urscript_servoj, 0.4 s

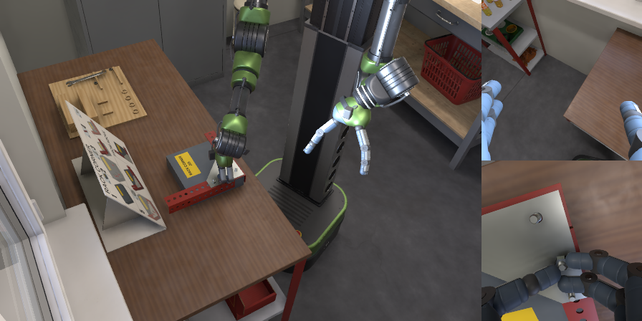R joints -29 31 39 -18 -105 -27, 517 -17 65, 1 1 -100, 54 84 2, 0, tips 0 -10 128, 12 12 131, -12 3 127. L joints 28 3 134 49 -108 80, 511 338 412, 62 16 -77, 12 -99 -11, 126, tips 0 75 145, 12 -74 147, -12 -74 147. Torso joints 817. Base. Camera 1267 600 1229, -54 -39 -74, -63 78 4
servoj([-0.5025, 0.5468, 0.6889, -0.3157, -1.8378, -0.4786]) # right
rq_move(255) # right
set_thumb([0.000, -0.010, 0.128]) # right
set_index([0.012, 0.012, 0.131]) # right
set_middle([-0.012, 0.003, 0.127]) # right
servoj([0.4905, 0.0536, 2.3375, 0.8468, -1.8836, 1.4008]) # left
rq_move(0) # left
set_thumb([0.000, 0.075, 0.145]) # left
set_index([0.012, -0.074, 0.147]) # left
set_middle([-0.012, -0.074, 0.147]) # left
set_torso([0.817])
set_base([0.000, 0.000, 0.0000])

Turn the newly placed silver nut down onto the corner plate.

servoj([-0.4474, 0.6040, 0.5865, -0.0722, -1.8823, -0.1079]) # right
rq_move(244) # right
set_thumb([0.000, -0.013, 0.129]) # right
set_index([0.012, 0.015, 0.131]) # right
set_middle([-0.012, 0.006, 0.127]) # right
servoj([0.4924, 0.0531, 2.3399, 0.8492, -1.8850, 1.4016]) # left
set_base([0.000, 0.000, 0.0002])
